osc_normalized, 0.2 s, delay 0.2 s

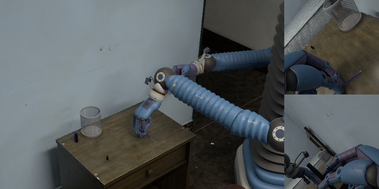R 589 -9 584, 9 100 1, 100 -9 0, 6, tips 15 32 144, 24 53 143, 6 53 142, -10 36 58. L 722 248 491, -4 -4 -100, -68 -73 6, 0, tips 15 -35 144, 24 -45 142, 6 -46 142, -9 -33 63. Camera 628 1658 1560, 6 -84 -54, -100 -9 2

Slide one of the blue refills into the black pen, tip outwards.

[0.000, 0.000, 0.000, 0.000, 0.000, 0.000, 1.00, 0.000, 0.000, 0.000, 0.000, 0.000, 0.000, 0.000, 0.000, 0.000, 0.000, 0.000, 0.000, -0.052, -0.044, 0.001, 0.000, -0.002, -0.178, 1.00, 0.000, 0.000, 0.000, 0.000, 0.000, 0.000, 0.000, 0.000, 0.000, 0.000, 0.000, 0.000]
